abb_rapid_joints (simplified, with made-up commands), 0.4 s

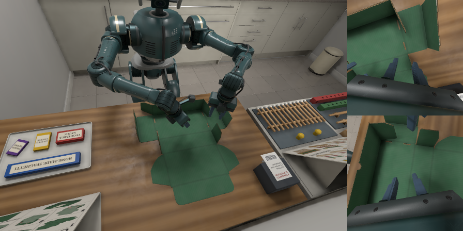R joints 89 19 -86 69 -68 73 -63, 536 14 95, -9 50 -86, 94 33 9, 38. L joints 94 29 -86 74 93 -99 15, 546 165 120, -4 1 -100, 51 86 -1, 38. Torso joints 242. Base. Camera 957 -220 712, -59 25 -77, 27 96 10
T_ROB_R: MoveAbsJ [88.8,18.5,-86.4,69.3,-68.4,73.4,-63.0], v10, fine, tool0;
T_ROB_R: g_MoveTo 38.3;
T_ROB_L: MoveAbsJ [94.2,28.6,-85.5,73.6,93.1,-99.4,15.0], v10, fine, tool0;
T_ROB_L: g_MoveTo 37.9;
Set_torso [241.9];
Set_base [0.0,0.0,0.0];

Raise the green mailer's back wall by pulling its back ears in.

T_ROB_R: MoveAbsJ [93.6,19.4,-87.3,69.0,-68.8,89.0,-91.8], v200, fine, tool0;
T_ROB_L: MoveAbsJ [92.9,20.7,-89.0,53.4,92.7,-95.6,29.9], v300, fine, tool0;
